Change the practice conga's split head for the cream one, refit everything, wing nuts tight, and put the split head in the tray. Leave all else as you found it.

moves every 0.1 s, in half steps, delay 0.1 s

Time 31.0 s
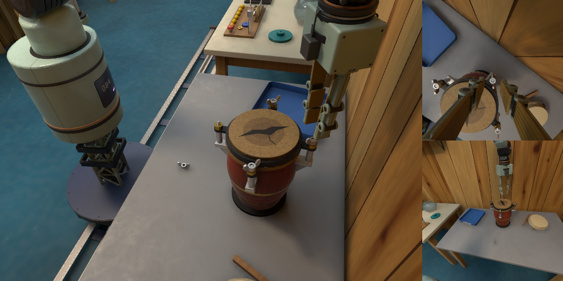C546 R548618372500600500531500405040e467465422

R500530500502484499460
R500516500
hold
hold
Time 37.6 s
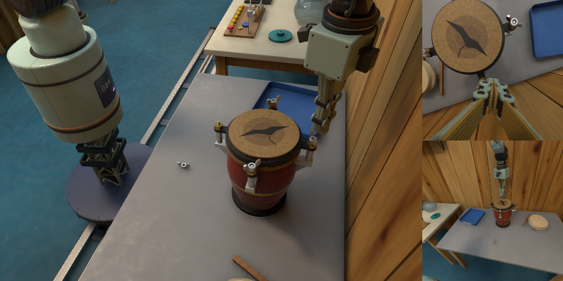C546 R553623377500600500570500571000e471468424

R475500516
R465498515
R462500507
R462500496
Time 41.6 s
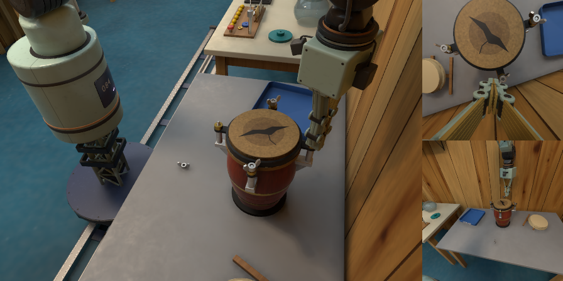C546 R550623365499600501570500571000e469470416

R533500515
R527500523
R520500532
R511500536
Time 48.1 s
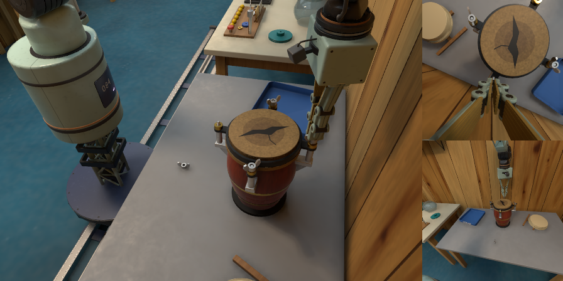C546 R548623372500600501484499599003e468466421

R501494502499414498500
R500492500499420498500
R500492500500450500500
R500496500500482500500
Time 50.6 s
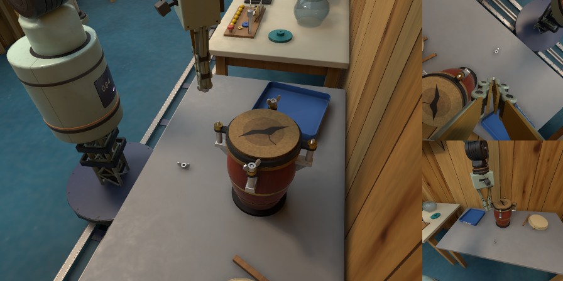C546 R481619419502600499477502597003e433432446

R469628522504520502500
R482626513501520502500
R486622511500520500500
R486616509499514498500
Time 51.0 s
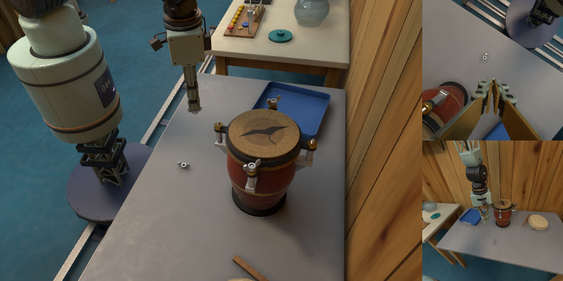C546 R475646423499600501492499600003e455449434

R486614509499508498500
R486612509499508498500
R491610508499512498500
R493598504500514500500
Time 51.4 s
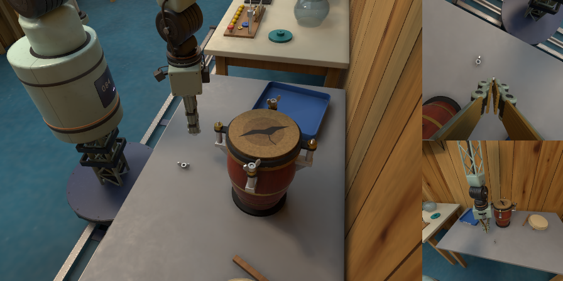C546 R472670425499600500500500600003e474470424

R498582504500510500500
R498560501500506500500
R500542500
R500526500
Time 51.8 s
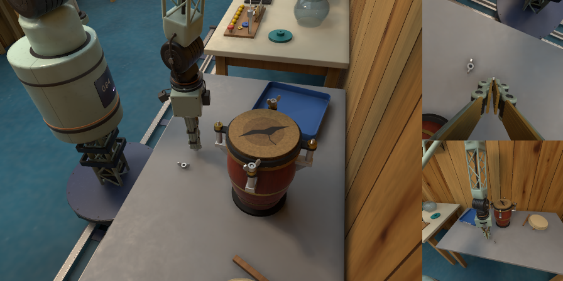C546 R472686425499600501506499600003e483485419

hold
R498502501
hold
R498502501500500500500
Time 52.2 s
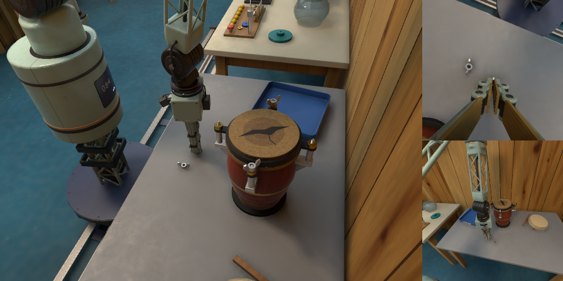C546 R472688425500600500506500600003e484486419

R500502500
hold
R500502500500500500518
hold
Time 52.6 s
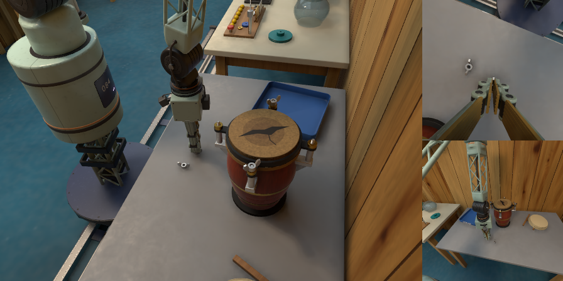C546 R472688425500600500506500600003e484486419

hold
hold
hold
hold
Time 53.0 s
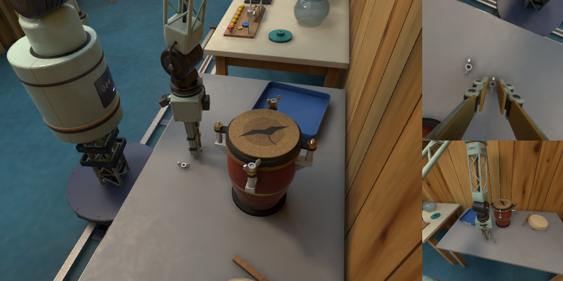C546 R472688426500600500506500600024e484486419

hold
hold
R500464500500510500500
R501424497500522500516
R501392494500540500500
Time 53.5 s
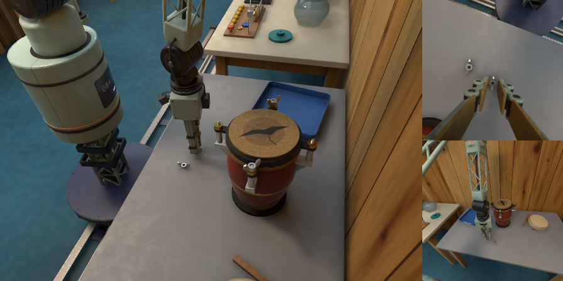C546 R472681425500600500514500599024e479478421

R506388491501554502500
R507396489501548502500
R505412490500530500500
R507428489501516502500
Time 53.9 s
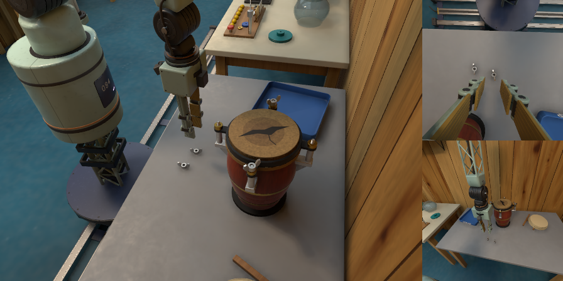C546 R473660423500600500543500590040e463458429

R506428491501514502500
R507412489501530502500
R508392486500552500500
R513376475500566500500
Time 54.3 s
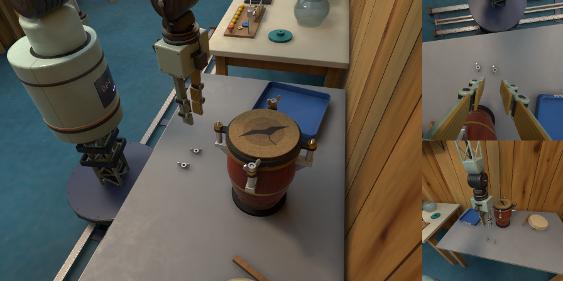C546 R474641421500600500562500579040e447443437

R520372464500572500500
R534388441501574502500
R545410417501576502500
R560444393501576502500
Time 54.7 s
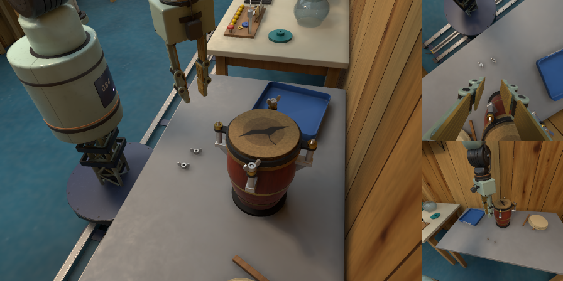C546 R480618410501600500593499537040e430431442

R564470381500576500500
R568492376500574500500
R569502373498574501500
R569504373497574499500
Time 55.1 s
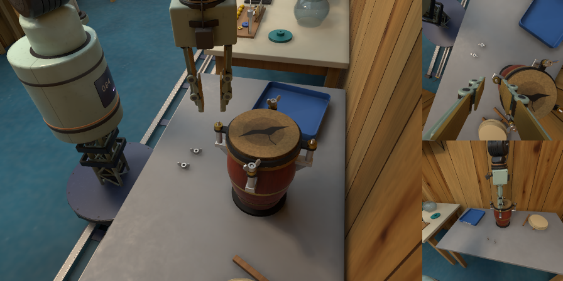C546 R494614386499600502599501484040e435438430

R567504375494576499500
R562502385494570499500
R556504398493560497500
R542510421493548497500
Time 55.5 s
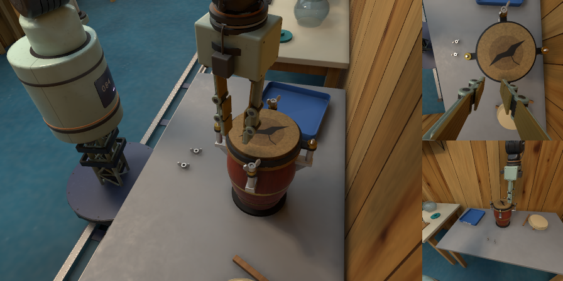C546 R508614361499600502577502436040e442448417

R529516441493538497500
R518518465496526498500
R509512485
R502504496496502498500
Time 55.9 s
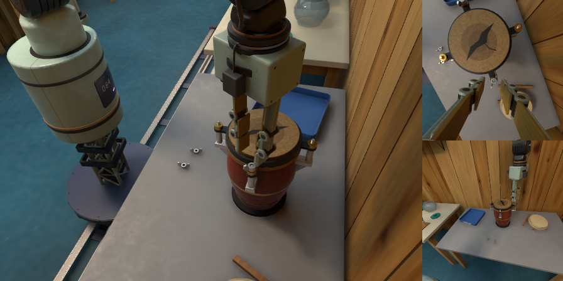C546 R511616355499600502566502425040e445453412

hold
hold
R501512502499516498500
R501530502499542498500
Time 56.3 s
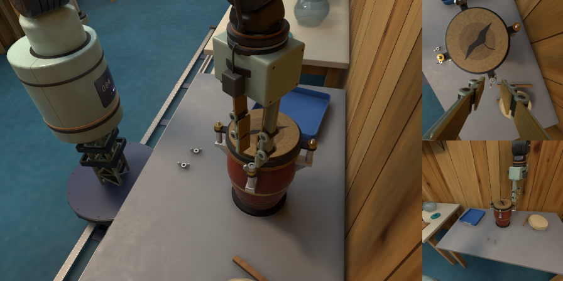C546 R511617355500600500563500422040e445453413

R502540499500544500500
R502534499500524500460
R500520500
hold
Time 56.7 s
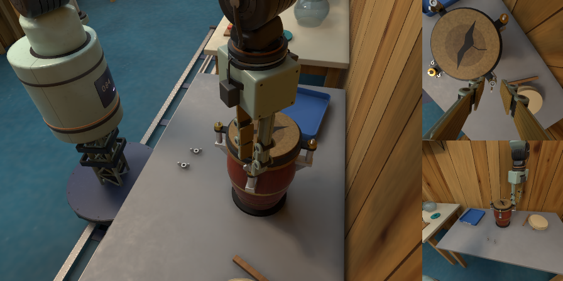C546 R511624355500600500546500411031e448456410

R500502500
hold
hold
hold
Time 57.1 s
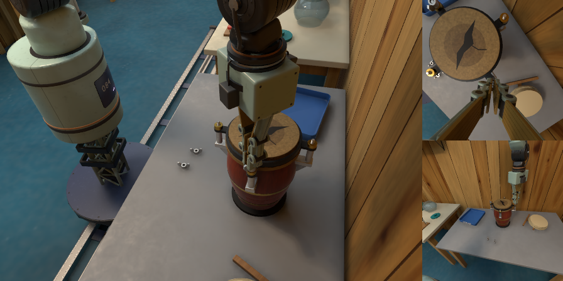C546 R511624355501600500546499411003e448456410

hold
R500500500500466500500
R500500500500432500500
R500500500500416500500
R500500500500416500500
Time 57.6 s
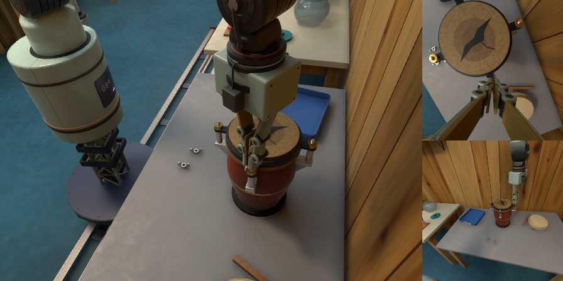C546 R511624355501600500576499435003e448456410

R500500500500416500500
R500500500500416500500
R500500500500414500500
R500500500500414500500
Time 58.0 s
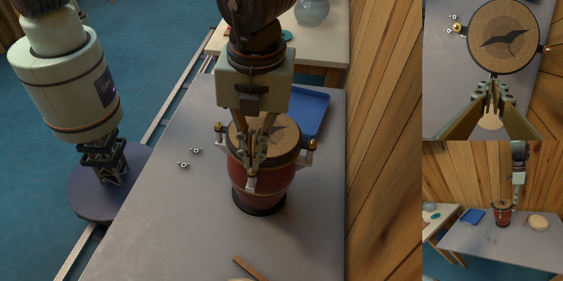C546 R511624355501600500600499499003e448456410

R500500500500416500500
R502500499500416500500
R502500499500416500500
R503500501500414500500
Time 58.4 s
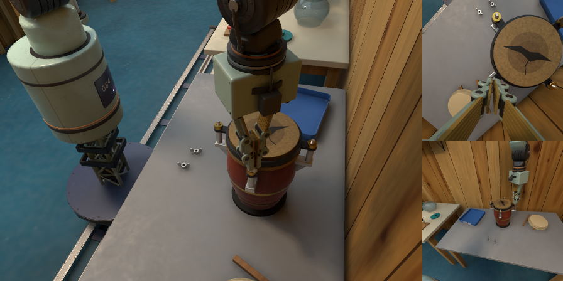C546 R511624355500600501583499556003e448456410

R503500501500432500510
R503500501500466500505
hold
R500500500
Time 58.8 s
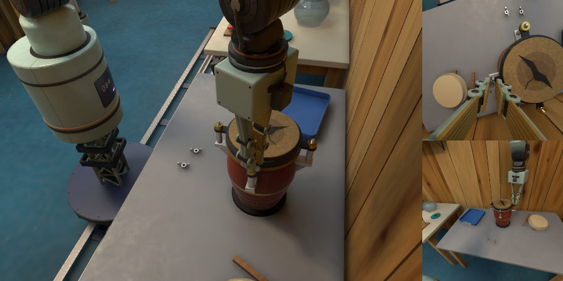C546 R511624355500600501567500574016e448456410

hold
hold
R508500490
R524500478
R537500465
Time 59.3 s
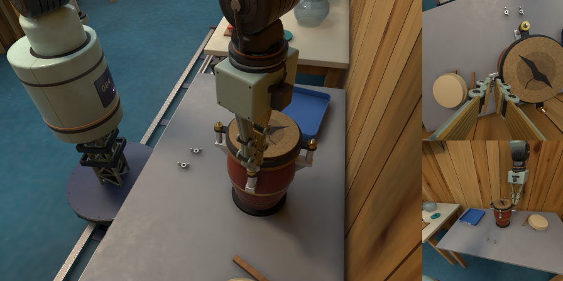C546 R512624354500600501568499573011e449458409

R540502463
R539502483
R535500518
R512500552
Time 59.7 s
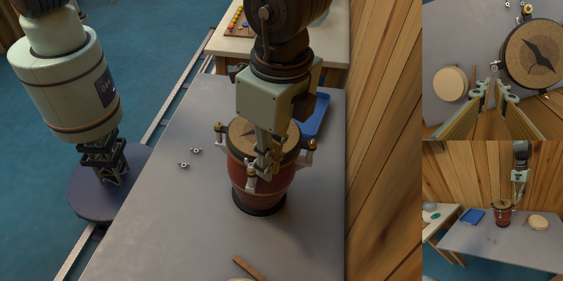C546 R520624348499600502568499573011e454463407

R473498567
R449500561499500498489
R450498541
R459500521
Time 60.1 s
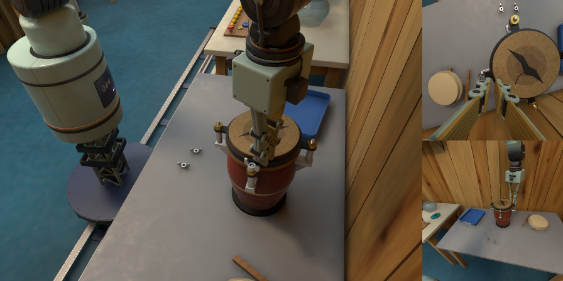C546 R515624361500600500568500573006e450455414

R460500509
R462500500
R466500488
R471498480
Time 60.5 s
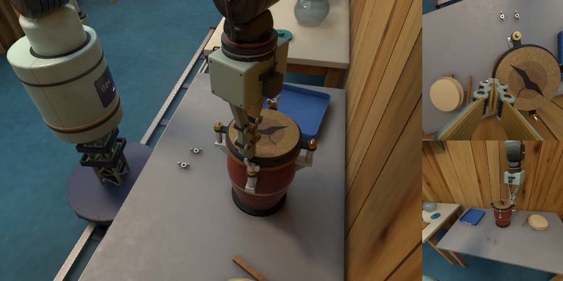C546 R508624362501600500568499573000e446452414

R477500472
R486500466
R497500462
R506500461
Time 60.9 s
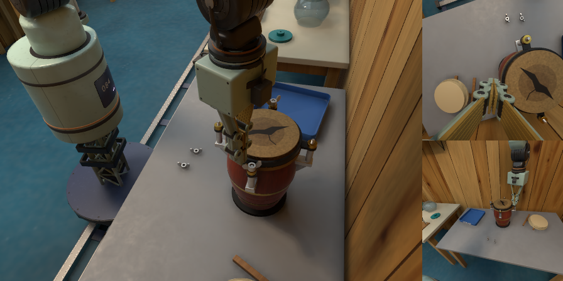C546 R503624356500600501568499573000e444454410

R517500463
R525500468
R532500472
R538502481
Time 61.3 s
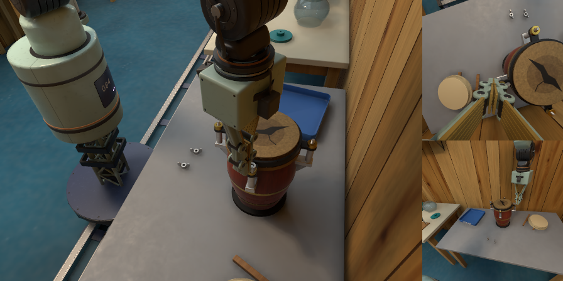C546 R508623348500600501568499573000e446458406

R538500493
R539500501
R535500511
R529502520
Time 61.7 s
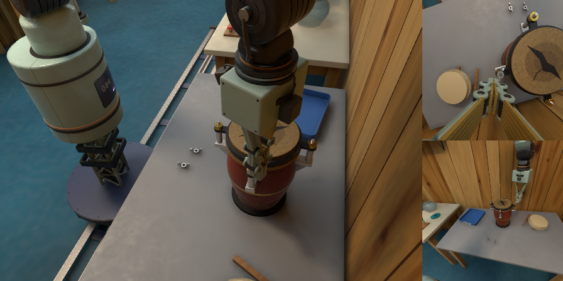C546 R515623348499600501568500573000e451461406

R523500528
R514500534
R505500537
R491500539
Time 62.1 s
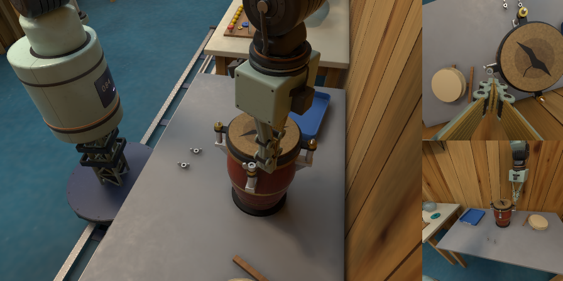C546 R519623353500600500568500573000e452459410

R482498535
R479498527
hold
hold
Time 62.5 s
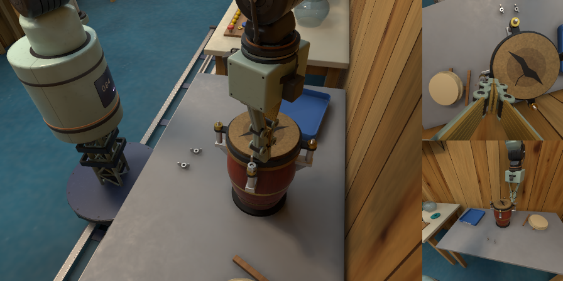C546 R516623360500600500568500573000e450456413

hold
R500500500
R493500504
R481500515
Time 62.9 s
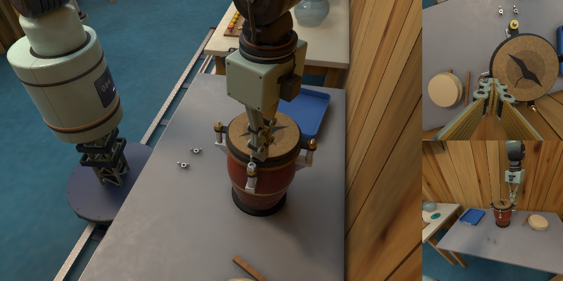C546 R515624360500600501568499573000e450456413

R469498518
R461498510
R461500499
R465502489
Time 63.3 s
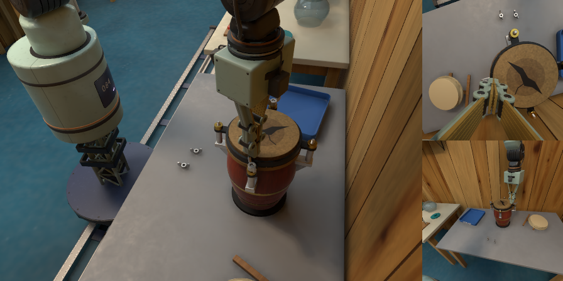C546 R509623362501600500568499573000e446453414

R469502482
R477500472
R487498465
R497500462
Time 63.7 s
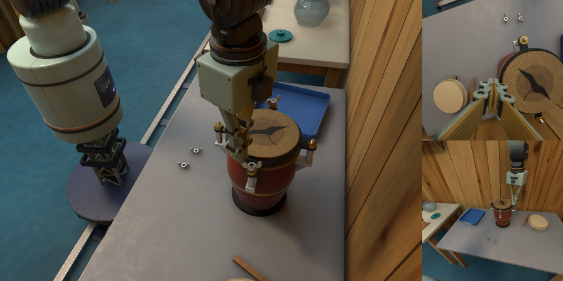C546 R504623358501600501568499573000e444453411

R506500461498500501500
R517500463
R526500470
R532502472
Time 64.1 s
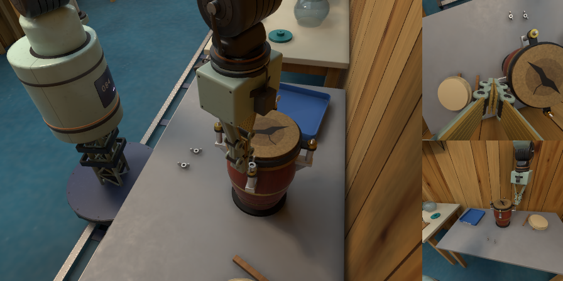C546 R506623350500600501568499574000e445456407

R536500482
R538500493
R539500501
R535502511
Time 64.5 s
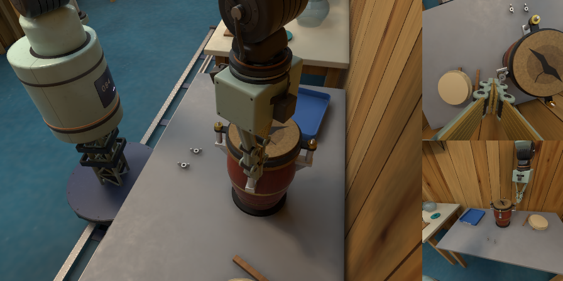C546 R513623347499600501568500574000e449460406

R529500520
R523500528
R514500534
R505500537
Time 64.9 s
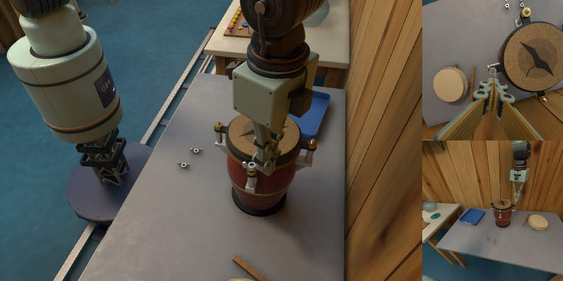C546 R519623352500600500568500574000e452460409

R491500539
R483498537
R474500533
R468500528
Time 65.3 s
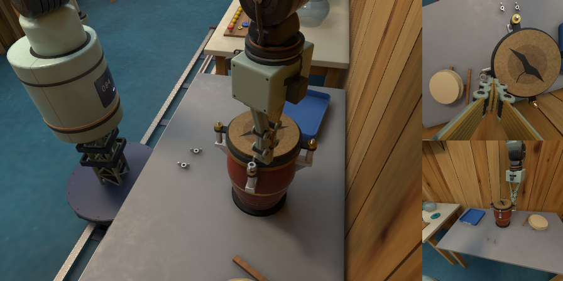C546 R517623359500600499568500574000e450456414

R464500518
R462500507
R463500497
R465498489
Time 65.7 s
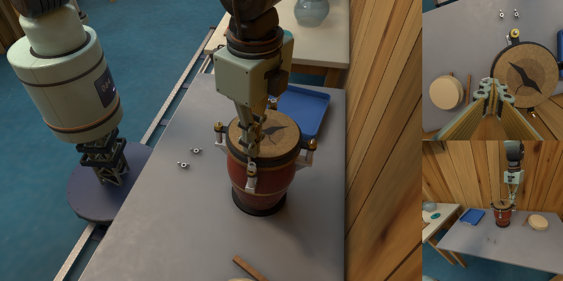C546 R509623362501600500568500574000e446452414

R469498482
R477500472
R487500465
R497500462
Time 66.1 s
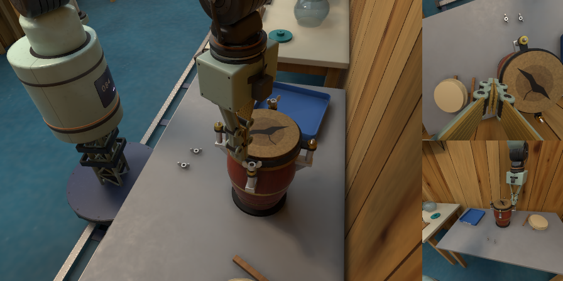C546 R504623357501600501568499574000e444452411

R507500462
R517500463
R525502468
R532502472
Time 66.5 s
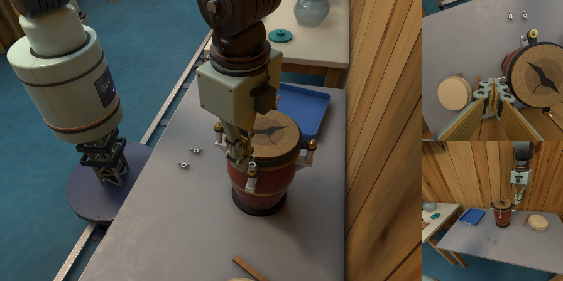C546 R506623350500600501568499574000e445456407

R538502481
R538498493
R539500501
R535502511
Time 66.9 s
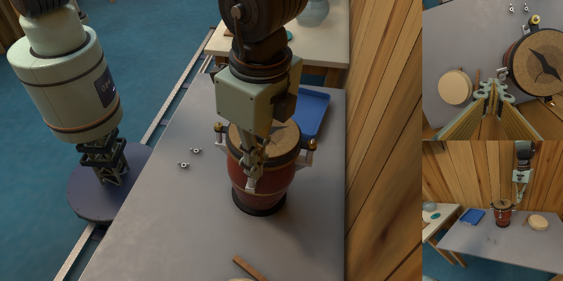C546 R514623347499600501568500574000e449460406

R529500520
R523500528
R515498535
R505500537
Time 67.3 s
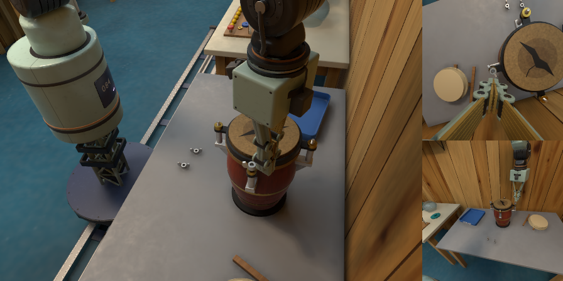C546 R519623352500600500568500574000e452460410

R490500537
R482500535
R479500527
hold
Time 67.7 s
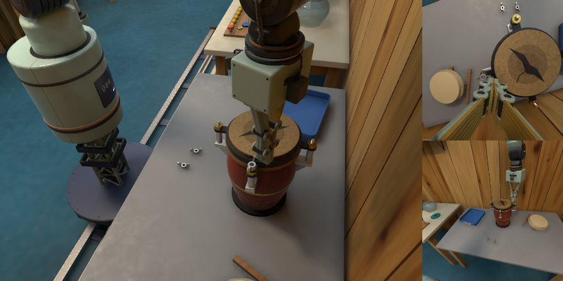C546 R517623359500600500568500574000e451456413

hold
R500500500
hold
R493500504
